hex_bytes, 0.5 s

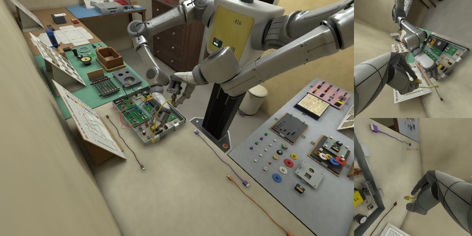R -59 608 501, -40 72 -57, 82 0 -58, 15, tips 15 28 135, 16 73 136, 7 47 80, -11 43 71. L 21 417 461, -35 90 -24, 57 0 -82, 0, tips 16 -38 134, 21 -60 136, 7 -48 68, -11 -47 60. Base. Camera 760, 5 74 67, 100 -7 0

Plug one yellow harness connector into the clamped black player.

800800800800800800DB5800800800800800800800800800800800800800800800800800800FFF8207FE80C800800800800800800800800800800800800
